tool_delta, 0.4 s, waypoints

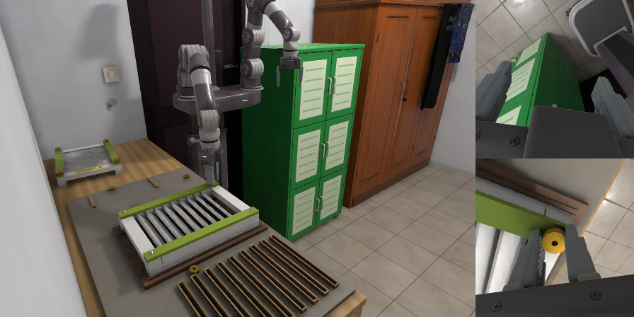R -104 492 962, 0 100 0, 36 0 93, 26. L 245 238 1459, 0 100 0, -99 0 17, 94. Base. Camera 592, -1 39 92, 100 2 0

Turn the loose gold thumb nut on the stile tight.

R500500500500500610475 L501500500500500500500 B499500500
